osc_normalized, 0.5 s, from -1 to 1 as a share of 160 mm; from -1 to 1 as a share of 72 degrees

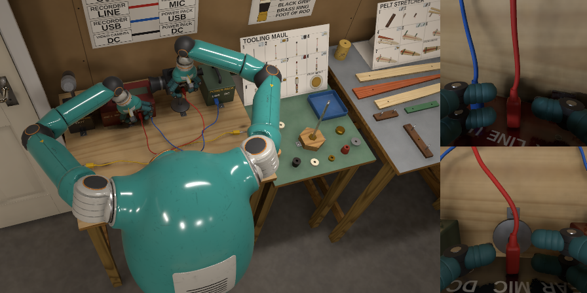R 501 -142 137, 0 0 -100, -7 100 0, 29, tips 0 -24 130, 12 22 131, -12 22 131. L 501 31 39, 5 -36 -93, 4 93 -36, 28, tips 0 24 130, 12 -22 131, -12 -22 131. Base. Camera -506 159 1300, 52 -25 -82, -32 -94 8

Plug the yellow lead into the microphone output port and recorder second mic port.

[-0.217, -0.111, 0.187, -0.004, 0.001, -0.102, 0.55, 0.000, 0.000, 0.000, 0.000, 0.000, 0.000, 0.000, 0.000, 0.000, -0.213, 0.147, 0.180, 0.021, 0.005, 0.093, 0.55, 0.000, 0.000, 0.000, 0.000, 0.000, 0.000, 0.000, 0.000, 0.000, 0.000, 0.000, 0.000]
